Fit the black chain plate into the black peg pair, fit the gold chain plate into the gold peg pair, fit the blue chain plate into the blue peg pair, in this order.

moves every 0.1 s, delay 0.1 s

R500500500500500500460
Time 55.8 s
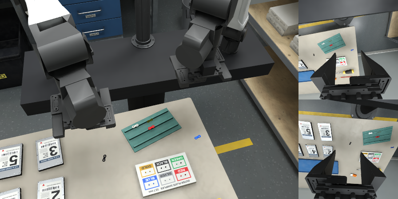C553 R462635338501600499597499522075 L528635370500600499598500520075

R501504499500501500460 L504500500500498500500
R502509498500503500460 L510499499500496500500
R504521495499507499471 L523498498500491500500
R507533490498512498500 L536496497500486500500
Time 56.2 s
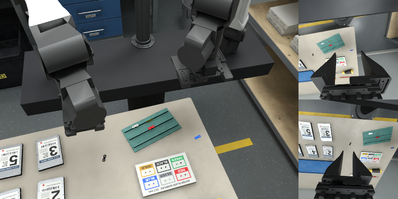C553 R462636339501600500598499522019 L530635370501600499597500522075

R510546486496516497500 L549495496500480500500
R513556481495519496500 L557494496500476500500
R515562479494520495500 L562493497500474500500
R516566477493520495500 L564494497500473500500
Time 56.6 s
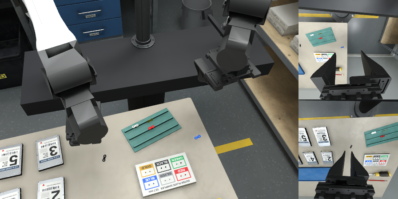C553 R462649338500600502600500509017 L545634368501600499591500541075

R516565477492518494500 L564496498500473500500
R516561477492517494500 L564499499500473501500
R515551478492514494500 L565501498500473501500
R514539479493511495500 L565504497500474501500
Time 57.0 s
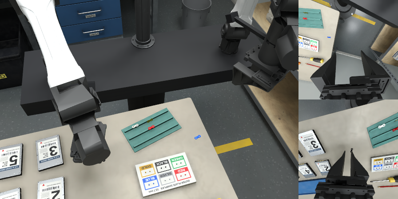C553 R464668336501600500600499494017 L565633366501600499575500567075

R512526482494508495500 L562505496499475501500
L558506495499477501500
L549506495499481501500
L538505494499486500500
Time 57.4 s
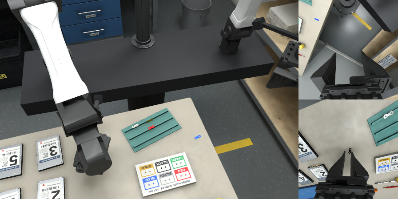C553 R466676332504600495599495487017 L585634366502600500553499585075

L524503495499492500500
L513502496499496500500
hold
L502500498
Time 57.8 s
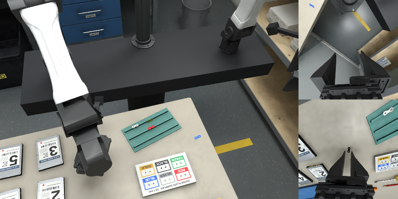C553 R467676331505600494599494486017 L593635365502600500544499590075

hold
R502504499501501500500
R503508498502501501500
R504511497503501501500
R504513496503502502500
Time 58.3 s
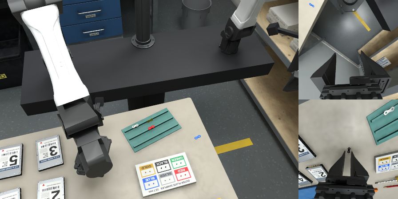C553 R467677331504600495599495486017 L593635365502600500544499590075

R503513497503502502500
R502512499503502502500
hold
R500505500
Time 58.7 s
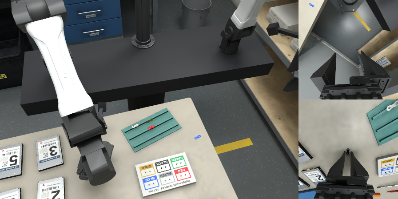C553 R468681330503600498599497485017 L593635365502600500544499590075

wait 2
R497508501501501502500
R494513503501501504500
R493514503
hold
R494513503
hold
R495511501500500503483
hold
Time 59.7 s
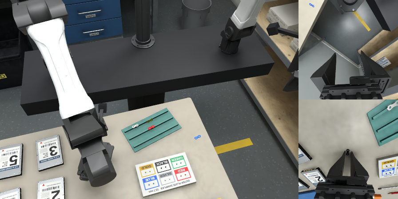C553 R468683331502600500599498485017 L593635365502600500544499590075

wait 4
R495508501
R496505501
R496498500500500502500
R497490501
R498483502501498502500
R502476502500495501500
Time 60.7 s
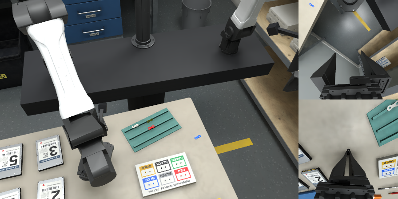C553 R468682330502600499599498485008 L593635365502600500544499590075

R509474500500487500500
R515477501500478500500
R521483500500467501500
R525489500499458502500
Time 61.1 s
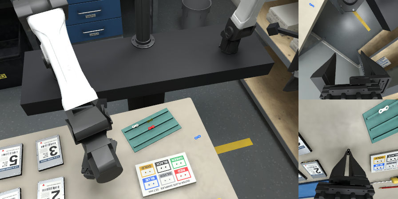C553 R472674329503600497600497496008 L593635365502600500544499590075

R528494500499452503500
R528495499498448504500
R528496498498447504500
R528497497498446504500
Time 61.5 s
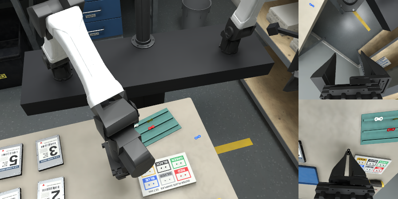C553 R483672328504600495593498537008 L593635365502600500544499590075

R528499496497445504500
R528501495497445504500
R529503494496444504500
R530505493496444504500
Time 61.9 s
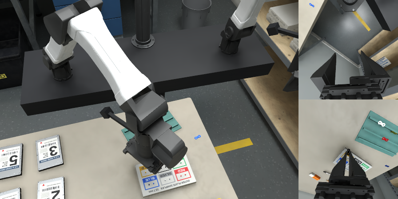C553 R493671327505600493564502577008 L593635365502600500544499590075

R530506492495444503500
R530507492495445503500
R529507491495447503500
R528507490495451502500
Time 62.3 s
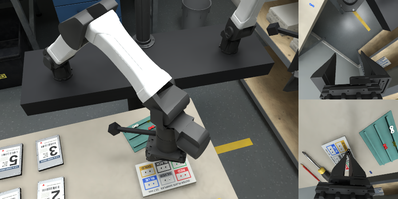C553 R503673326507599492518506598008 L593635365502600500544499590075

R523506491496459502500
R518505492496467501500
hold
R507502495498486500500
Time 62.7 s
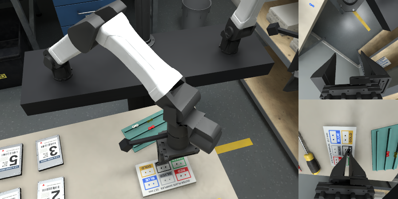C553 R510674324509599492481510598008 L593635365502600500544499590075

hold
hold
hold
hold
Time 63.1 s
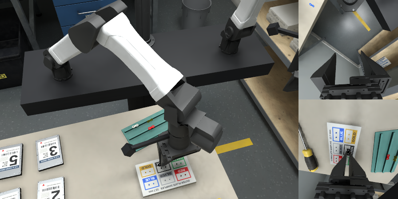C553 R511675323509599492473511596008 L593635365502600500544499590075

R503505498500499500500
R504509497500500501500
R504509497
hold
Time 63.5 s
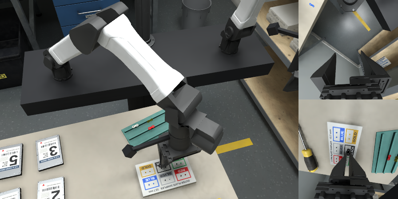C553 R511676323509599492473510596008 L593635365502600500544499590075

R501503499
R500502500500500500500
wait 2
R501503500
R502504500
R503505500
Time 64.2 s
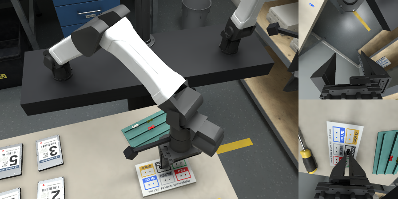C553 R512677323508599492473510596008 L593635365502600500544499590075

R504505499
R504504499500500500500
R504503498
R502505499500500500500
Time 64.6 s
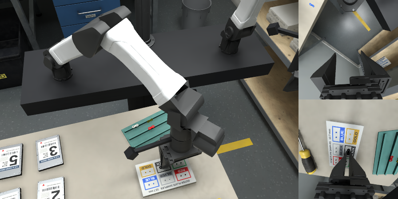C553 R512677323508599492472509596008 L593635365502600500544499590075

R500506501501500500500
hold
R500506501
hold
R501506502
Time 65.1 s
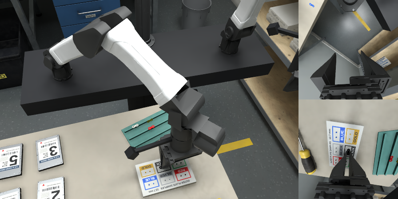C553 R511678323507599492472509596008 L593635365502600500544499590075

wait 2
R503504500501500499500
R505502498500500499500
hold
R506501498
hold
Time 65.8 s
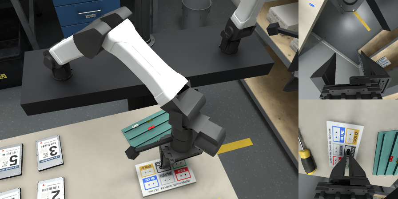C553 R512678323506599492472509596008 L593635365502600500544499590075

hold
R501503500500500500500
R498505502501500500500
R498506502
hold
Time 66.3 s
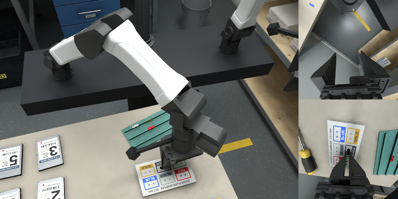C553 R512678323506599492472510596008 L593635365502600500544499590075

hold
R499503502501500501510
R499503502501500501508
hold
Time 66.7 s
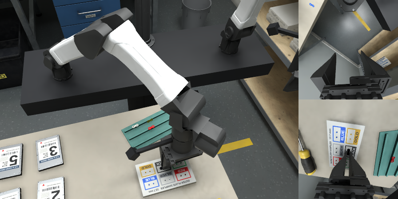C553 R512678323506599492472510596008 L593635365502600500544499590075

R498503503
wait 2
R498500502
R498497503
R498491505501499500500
R497486510501498500497
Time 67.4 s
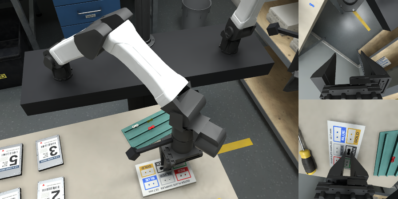C553 R512678322506599491472510595016 L593635365502600500544499590075

R495482521501497500500
R492481534502495500500
R488486548503492500500
R485491558503491500500
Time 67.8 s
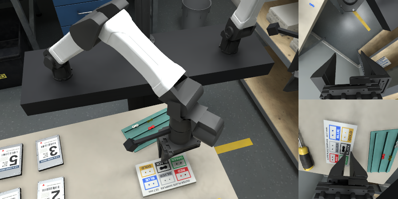C553 R510673329506600493469509595013 L593635365502600500544499590075

R486497562503490498500
R487503562503490497500
R490507559502491496500
R493510553502493495500
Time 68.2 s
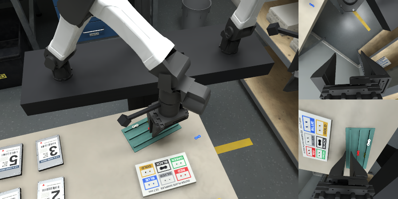C553 R504672348504600497458504591013 L593635365502600500544499590075

R497509542501495495500
R500507530501497495500
R504504517
hold
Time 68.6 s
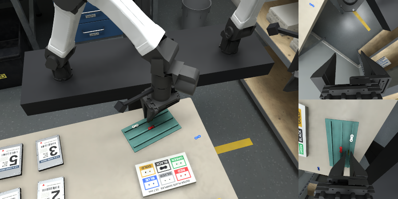C553 R500675362505600500451502587013 L593635365502600500544499590075

hold
hold
hold
hold
R503504500500500500500
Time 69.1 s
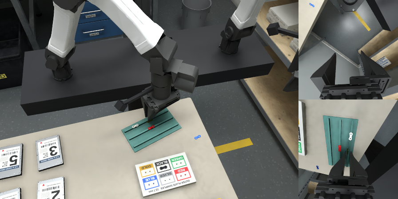C553 R501675363507600500451504587013 L593635365502600500544499590075

R504508500500500502500
R505510499501500502500
R505510499501500502500
R503506499
R502504500500500501500
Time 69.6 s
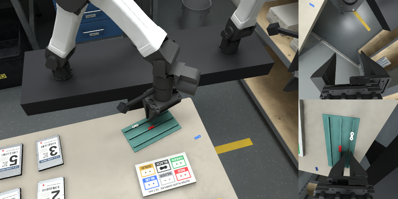C553 R502678363505600500451502587013 L593635365502600500544499590075

R501502500
hold
hold
R500501499500500500487
hold
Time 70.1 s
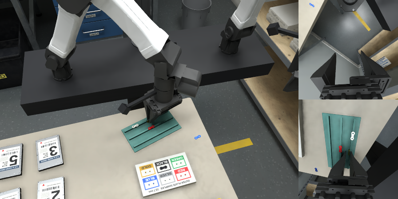C553 R503679363504600501451502587013 L593635365502600500544499590075

hold
hold
hold
hold
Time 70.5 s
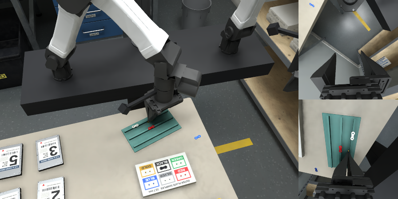C553 R502679363504600501451502587000 L593635365502600500544499590075

R501498500
R501495500
R501489497499501499500
R502485493497502498500
R504483483493504496500
R508484473488506494500
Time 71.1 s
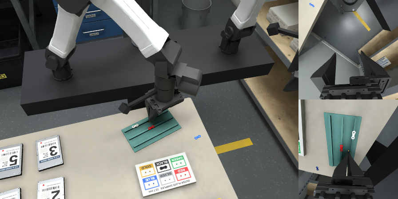C553 R503677362506600500451503587000 L593635365502600500544499590075

R511490461482510492500
R515496452478512489500
R518501447475514487500
R519505448475514486500
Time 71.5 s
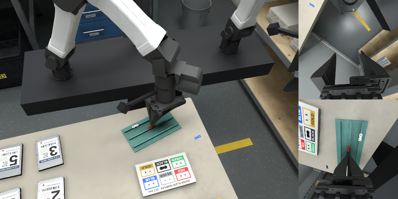C553 R504674355510599489457514589000 L593635365502600500544499590075

R519506455478512487500
R517505464483510489500
R514502475488507492500
R511499484
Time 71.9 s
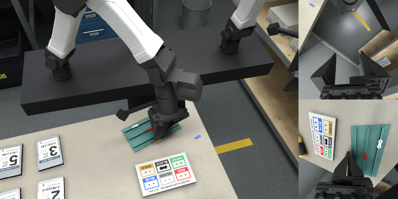C553 R507676343516594469469535588000 L593635365502600500544499590075

R507499491495503496500
hold
hold
hold
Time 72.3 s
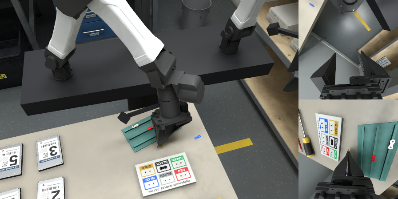C553 R510676339519591463473541587000 L593635365502600500544500590075

R501503498500501500500
R502507499500500501500
R502509499501500502500
R502509499501500502500
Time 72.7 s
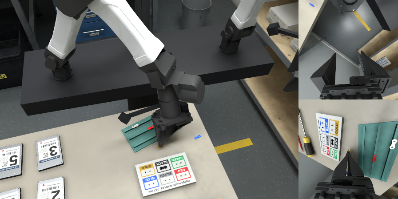C553 R510677339519591463473542587000 L593635365502600500544500590075

R502506499
R501504500500500501517
hold
hold
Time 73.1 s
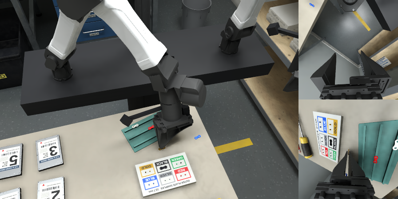C553 R511679339518591463473541587016 L593635365502600500544500590075

hold
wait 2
R499501500503502501500
R499501500507504502500
R499500502514508504500
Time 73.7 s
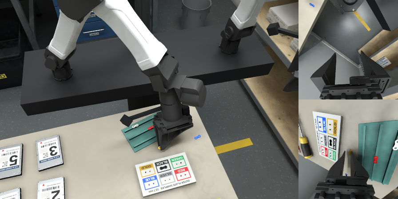C553 R511679339518591463473541587018 L593635365502600500544500590075

R496501506522512506500
R493502511528515507500
R488503516531516509500
R485504520530514509500
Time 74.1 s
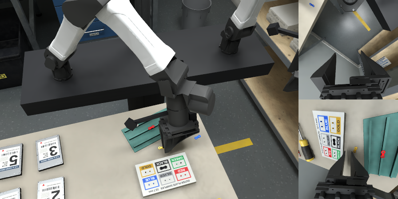C553 R514677335516595472480530593018 L593635365502600500544500590075

R484503521526511509500
hold
hold
hold
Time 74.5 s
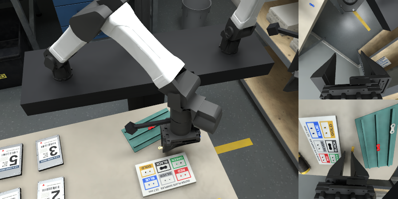C553 R512678338509599493490508599018 L593635365502600500544500590075

hold
hold
hold
hold
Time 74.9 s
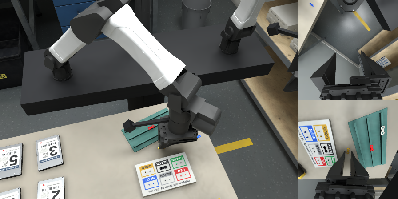C553 R510678340506600498491502600018 L593635365502600500544500590075

R500506501501501501500
R501510499501500502500
R502513499
R502512499501500502500
hold
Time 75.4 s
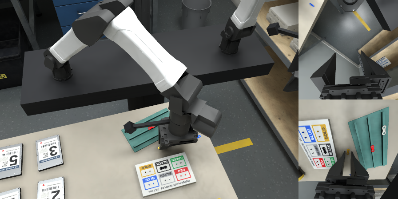C553 R511680340505600499491501600018 L593635365502600500544500590075

hold
R500503500
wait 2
R498510503502500501500
R496516506503500502500
R495517506
hold
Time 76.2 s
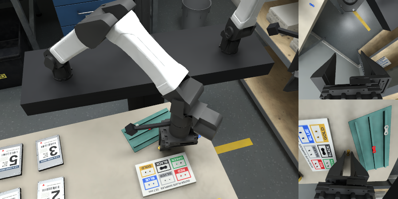C553 R511682340504600500491501600017 L593635365502600500544500590075

R496515506503500502500
hold
hold
R497514505503500501483
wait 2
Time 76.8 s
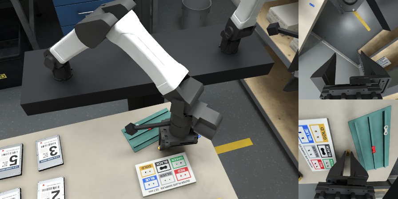C553 R510682341503600501491500600008 L593635365502600500544500590075

hold
R505514503503500498500
hold
hold
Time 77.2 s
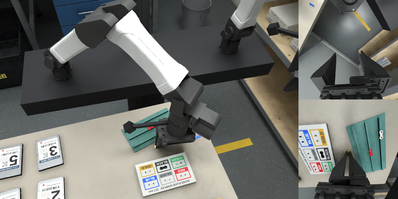C553 R508682341499600500491500600008 L593635365502600500544500590075

R507511502
R507507502
R505500502502500497500
R504491501501500498500
R501483499501499498500
R497475493500498498500
